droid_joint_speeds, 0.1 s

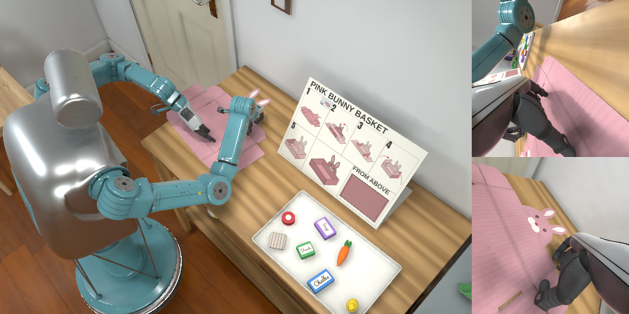R joints 68 12 -35 78 33 -86 9, 660 -106 0, -10 -5 -99, 90 41 -12, 29, tips 16 16 107, 16 77 108, 6 44 75. L joints 77 29 -73 115 53 -60 -16, 505 -7 11, 42 -1 -91, 0 100 -1, 74, tips 14 14 122, 14 -106 123, 6 -44 74. Torso joints 156. Base. Camera 109 -930 1268, 27 49 -83, 80 -59 -8

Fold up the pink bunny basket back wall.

[-0.08, 0.04, 0.00, 0.17, -0.01, -0.06, 0.06, 0.70, 0.000, 0.000, 0.000, 0.000, 0.000, 0.000, 0.000, 0.000, 0.000, 0.00, 0.00, 0.00, 0.00, 0.00, 0.00, 0.00, 0.38, 0.000, 0.000, 0.000, 0.000, 0.000, 0.000, 0.000, 0.000, 0.000, 0.000, 0.000, 0.000, 0.00]
